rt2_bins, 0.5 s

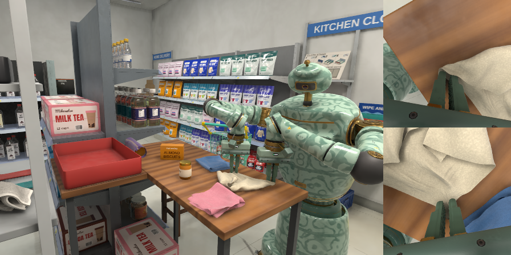R 536 -89 13, 0 0 -100, 75 -66 0, 8. L 492 58 13, 2 0 -100, 79 -62 1, 7. Base. Camera 1204 544 374, -57 -80 -20, -82 58 2

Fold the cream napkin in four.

0 128 129 129 129 128 128 238 128 128 128 128 128 128 239 128 128 128
